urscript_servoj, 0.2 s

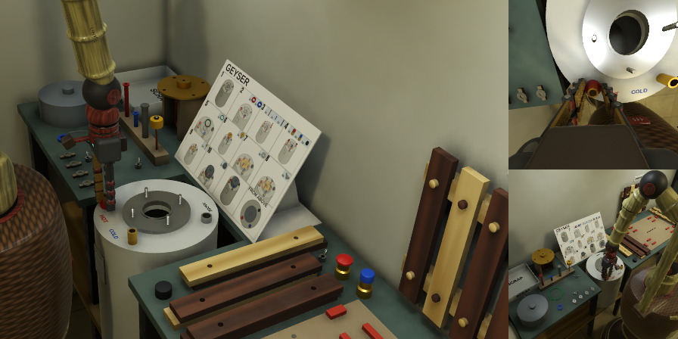R joints -24 -1 49 120 -1 12 24, 321 129 45, 0 0 -100, 0 -100 0, 33. Torso joints 266. Base. Camera 5 -1181 986, 40 75 -54, 90 -43 7
servoj([-0.4183, -0.0156, 0.8528, 2.0992, -0.0111, 0.2038, 0.4263])
rq_move(190)
set_torso([0.266])
set_base([0.000, 0.000, 0.0000])

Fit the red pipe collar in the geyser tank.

servoj([-0.4189, -0.0121, 0.8566, 2.0972, -0.0110, 0.1968, 0.4268])
rq_move(195)
